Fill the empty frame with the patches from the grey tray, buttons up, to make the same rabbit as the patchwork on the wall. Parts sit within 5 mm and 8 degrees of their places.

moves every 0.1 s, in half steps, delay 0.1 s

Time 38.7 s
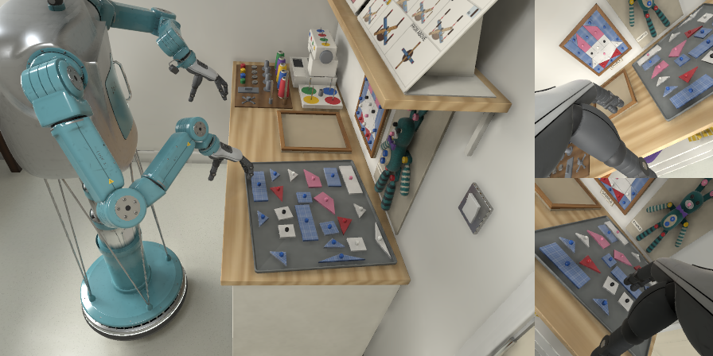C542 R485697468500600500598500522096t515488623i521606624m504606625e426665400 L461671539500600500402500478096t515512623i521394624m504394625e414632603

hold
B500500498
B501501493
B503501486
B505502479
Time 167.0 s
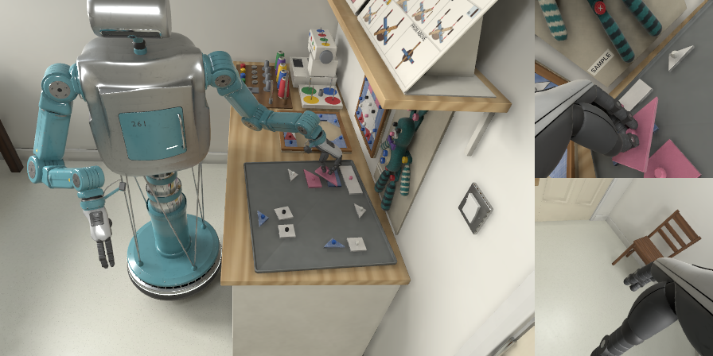C542 R396736424500600500529500404096t515488623i521606624m504606625e332713485 L575730521500600500400500498006t515466625i525446626m506444625e504707569

L515498626500474500500m500502499e467490547
L515500626501474502500e466490540
L515500626503474501500e471488536
L514500624502474499500
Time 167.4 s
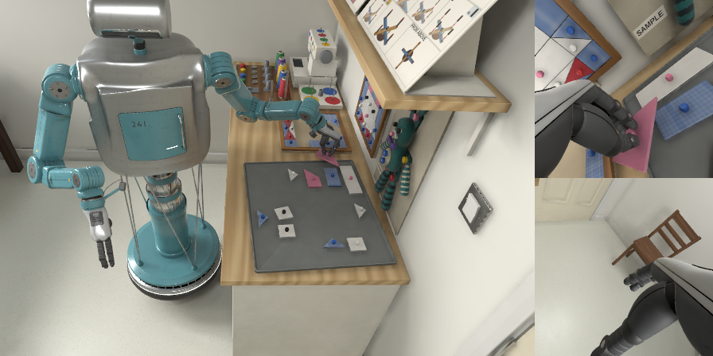C542 R396736424500600500529500404096t515488623i521606624m504606625e332713485 L578730548499600500402499479006t515466625i524446626m506444625e497705579

L514500624502476499500
L515500626500476500500
L515502626500474500500
L515502626502474499500
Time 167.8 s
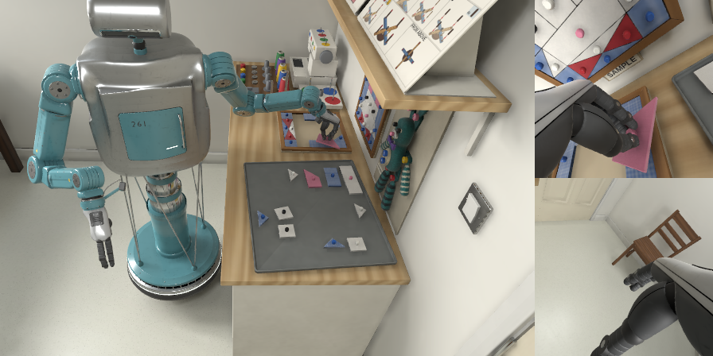C542 R396736424500600500529500404096t515488623i521606624m504606625e332713485 L582729574499600499408499462006t515466625i524446626m506444625e493702585

L513502625502474499500
L514502624502474499500e507476523
L515504621502476499500
L513504607502480499500
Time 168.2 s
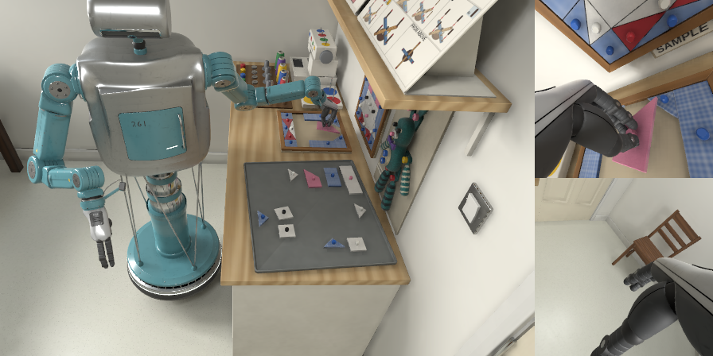C542 R396736424500600500529500404096t515488623i521606624m504606625e332713485 L585730600500600500416499445006t515466625i524446626m506444625e493699590

L509508584502484499500
L506514550502488499500
L503520525
L502514510
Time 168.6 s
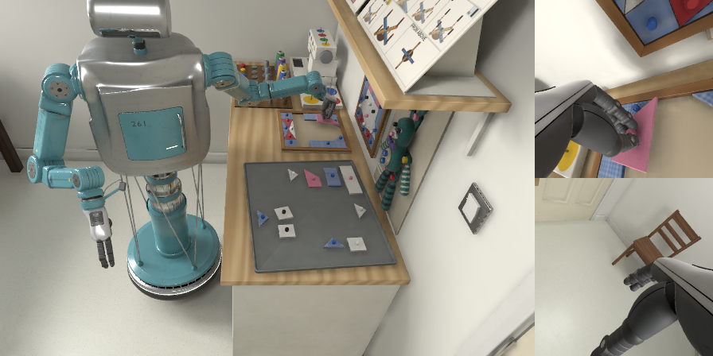C542 R396736424500600500529500404096t515488623i521606624m504606625e332713485 L586732616500600500423500437006t515466625i524446626m506444625e496695592

hold
hold
hold
hold
L500500500496492495500
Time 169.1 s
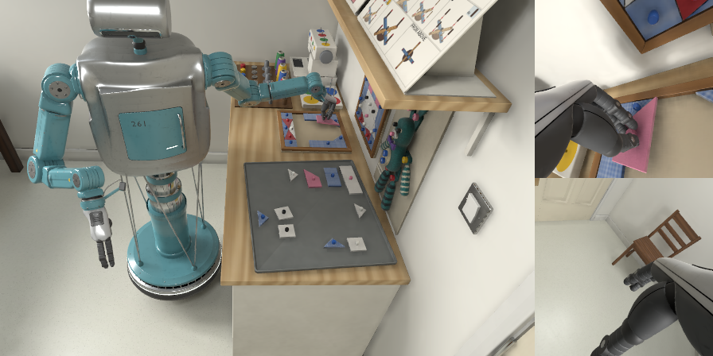C542 R396736424500600500529500404096t515488623i521606624m504606625e332713485 L587734617500600500423500437006t515466625i524446626m506444625e496695592

L500502500492484493500
L500508500
L500514500
L500520500500498500500
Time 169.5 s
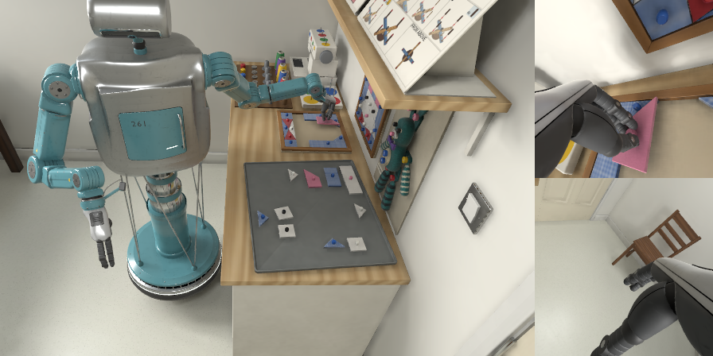C542 R396736424500600500529500404096t515488623i521606624m504606625e332713485 L587735616503600497427500431006t515466625i524446626m506444625e496697591

L500522500
L501520502
L504512505
L504506503
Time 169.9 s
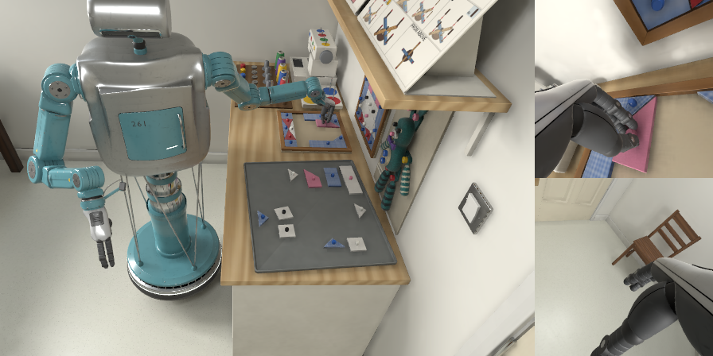C542 R396736424500600500529500404096t515488623i521606624m504606625e332713485 L587739617503600497428500431006t515466625i524446626m506444625e496698589

L501504502
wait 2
Lt501497499i500503499m500501500
L500500500t500499500i500500501m500500501
Lt500501500i500499500m500499500
Lt500502500i499498500m500498500
Lt500502500i499498500m500497500
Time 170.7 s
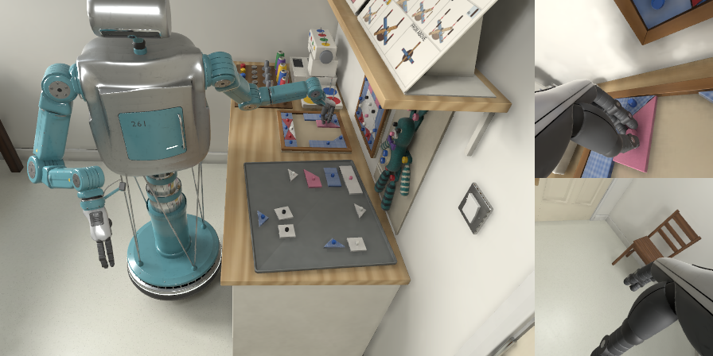C542 R396736424500600500529500404096t515488623i521606624m504606625e332713485 L587739617503600497428500431008t514467625i524445627m506443626e496698589

L500498500t500503500i500497500m500497500
L500480500t500507500i500486500m500490500
L499462498t501507500i500486499
L497458479501502502500t501504500i500491499
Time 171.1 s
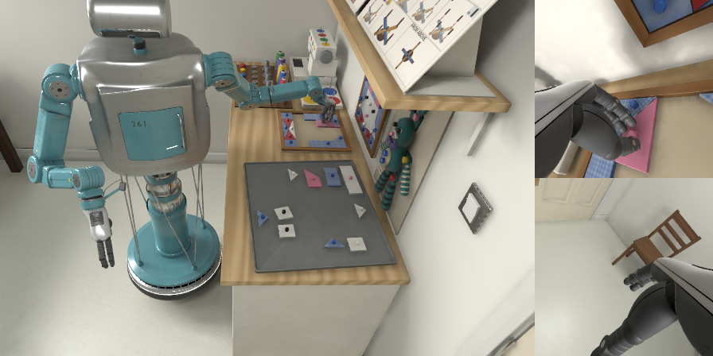C542 R396736424500600500529500404096t515488623i521606624m504606625e332713485 L587735617503600497428500431024t515473625i524434626m506434625e496697590

L489466454503502505500i500498499
L481476423504502505500
L476484398504502505500
L473490387
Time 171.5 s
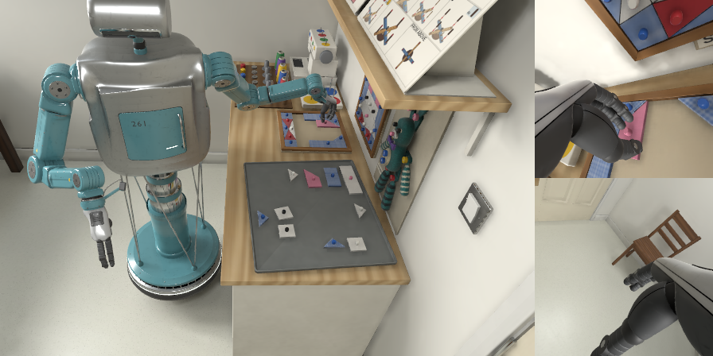C542 R396736424500600500529500404096t515488623i521606624m504606625e332713485 L584730602501600500427500432028t515475625i524432625m506432626e494699588

L472492385501502502500e492524475
L472496385e495522476
L472496385498504501500
L472498385
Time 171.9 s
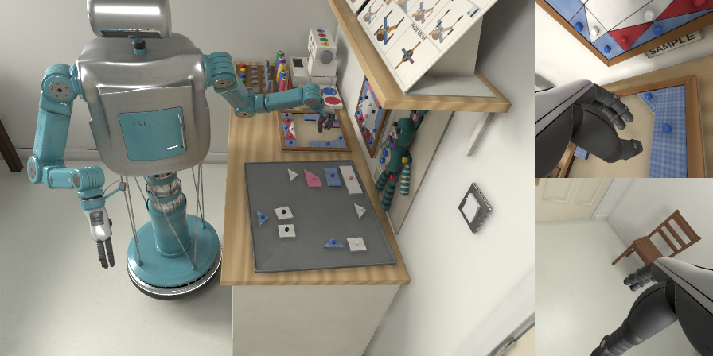C542 R396736424500600500529500404096t515488623i521606624m504606625e332713485 L578728578501600500426501433028t515475625i524432625m506432626e493705582

L472500385
L472502385501502502500
L473504387501504502500
L471506388e519516456
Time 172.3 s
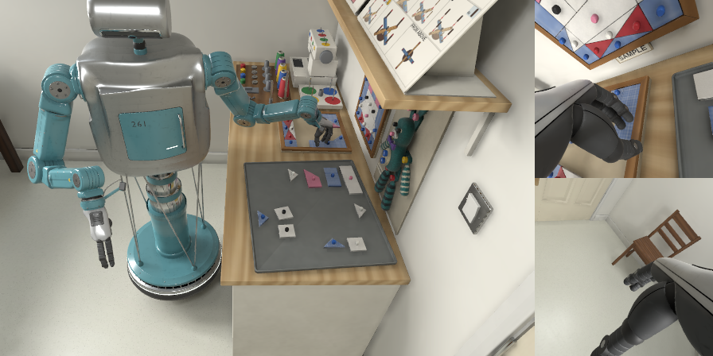C542 R396736424500600500529500404096t515488623i521606624m504606625e332713485 L572728557500600501425501434028t515475625i524432625m506432626e495708576

L471506388498502501500e521514450
L473508387498504501500e520514444
L474512389e518514440
L477520405
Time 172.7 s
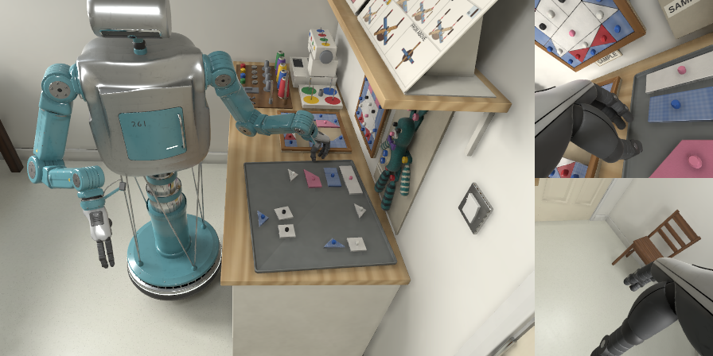C542 R396736424500600500529500404096t515488623i521606624m504606625e332713485 L566730533500600500423500436028t515475625i524432625m506432626e499711565

L482524424
L486524451498502501500
L492520475
L498512492
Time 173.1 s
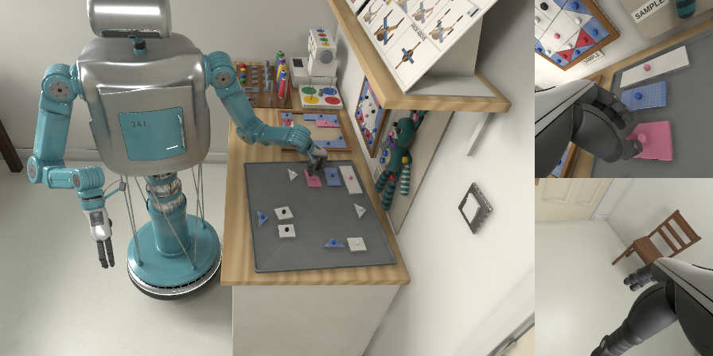C542 R396736424500600500529500404096t515488623i521606624m504606625e332713485 L563735519500600500423500436028t515475625i524432625m506432626e500714555

hold
hold
hold
L500514500t500493500i500505500m500506500
L500528500
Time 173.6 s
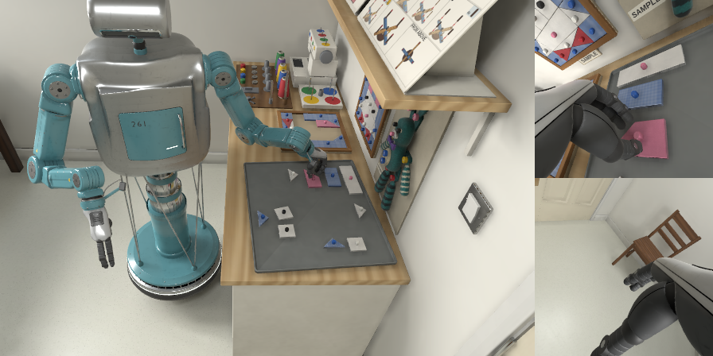C542 R396736424500600500529500404096t515488623i521606624m504606625e332713485 L563736519500600500423500436028t515475625i524432625m506432626e499714555

L500528500t500493500i500505500m500506500
L500518500t500494500i500505500m500506500
Lt500494500i500505500m500506500
Lt500494500i500505500m500506500
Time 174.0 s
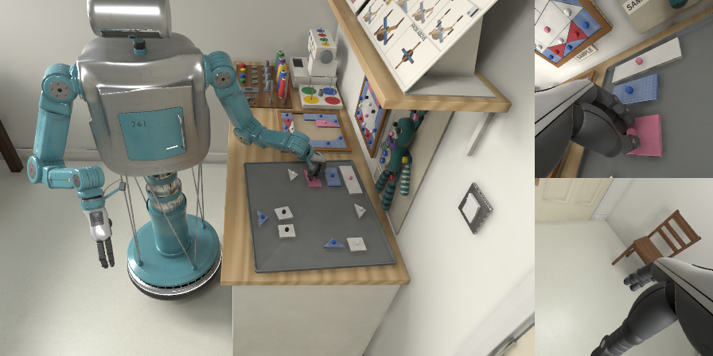C542 R396736424500600500529500404096t515488623i521606624m504606625e332713485 L563740518500600500423500436012t515466625i524439626m506440626e497715555

Lt500499499i500505500
Lt500499499i500505500m500501499
Li500506500
Lt500492498i499501499m500503498
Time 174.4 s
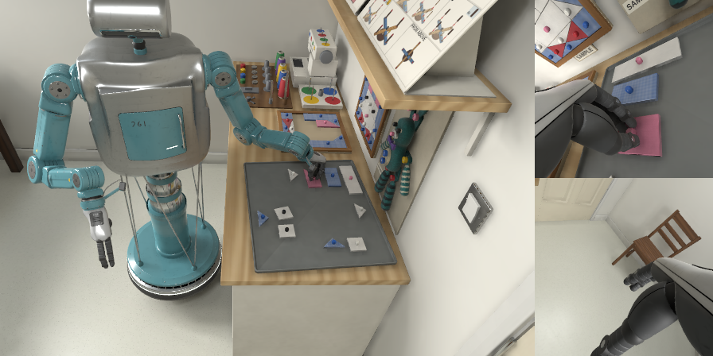C542 R396736424500600500529500404096t515488623i521606624m504606625e332713485 L563740518500600500423500436008t515466625i524443626m506443626e497715555

Lt500490498i499501499m500505499
L500500500t500491498i499500499m500504499
L500490500t501493498
L501476502
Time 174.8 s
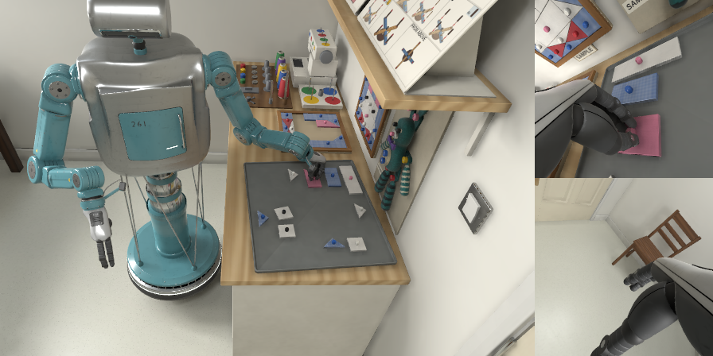C542 R396736424500600500529500404096t515488623i521606624m504606625e332713485 L563740518500600500423500436007t515464625i524443626m506443626e497715555

L503462505500504500500i499503499
L504456514500510500500
L510464531500520500500e511486541
L517476550500532500500t500494498e499480567
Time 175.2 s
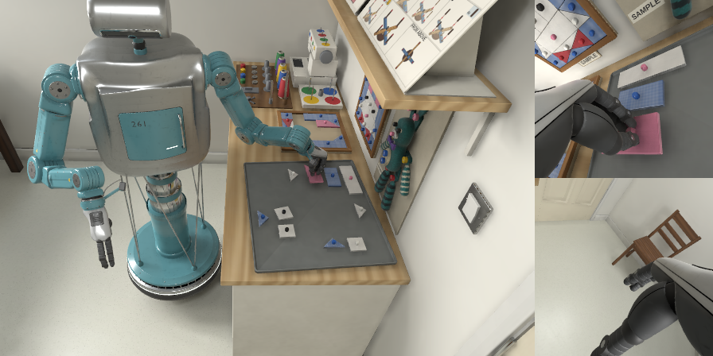C542 R396736424500600500529500404096t515488623i521606624m504606625e332713485 L563734520500600500421500439007t516464625i524443626m506443626e499714556

L524488570500546500500
L529494584500554500500t500493498
L529496590500558500500
L529496590500560500500
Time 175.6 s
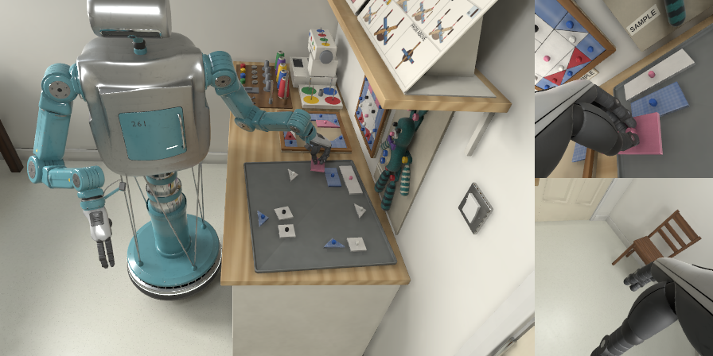C542 R396736424500600500529500404096t515488623i521606624m504606625e332713485 L568730533499600500406499466007t516464625i524443626m506443626e496709573

L531496589500560500500
L531498589499560498500m500505498
L529500590499560498500
L530502592500560500500
